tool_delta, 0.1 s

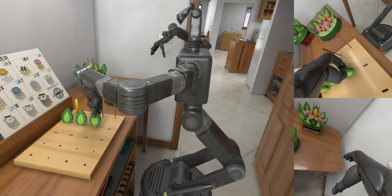R 101 263 1457, 0 100 0, -81 0 58, 96, tips 15 -12 123, 21 106 124, 4 106 125, -13 107 122, -28 104 102. L -229 452 793, -5 96 -27, -18 -28 -95, 4, tips 15 -38 124, 24 -56 125, 6 -58 125, -10 -40 61, -21 -40 55. Base. Camera 536, 2 40 92, 100 -5 0

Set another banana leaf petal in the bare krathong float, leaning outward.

R500500500 L500512455500497509496t502486495i499508497m500506497r500500497l500500498 B500500500
